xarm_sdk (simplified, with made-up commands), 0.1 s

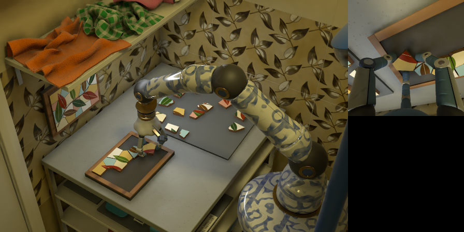R 585 65 29, 1 -1 -100, 81 59 0, 48, tips 0 -32 147, 27 16 147, -28 16 147. Base. Camera -162 1028 1206, 42 -63 -65, -84 -55 -1
arm.set_servo_cartesian([585.5, 65.5, 28.7, 179.8, 0.9, 126.0])
arm.set_gripper_position(285)
arm.move_thumb(0.0, -32.0, 146.7)
arm.move_index(27.2, 15.9, 146.9)
arm.move_middle(-27.7, 16.0, 146.6)
base.move(0.0, 0.0, 0.0)

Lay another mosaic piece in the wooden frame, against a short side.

arm.set_servo_cartesian([585.4, 65.1, 33.5, 179.8, 0.9, 126.0])
arm.set_gripper_position(302)
arm.move_thumb(0.0, -33.0, 146.7)
arm.move_index(29.0, 16.7, 146.9)
arm.move_middle(-28.8, 16.8, 146.6)
base.move(0.2, -0.1, 0.0)
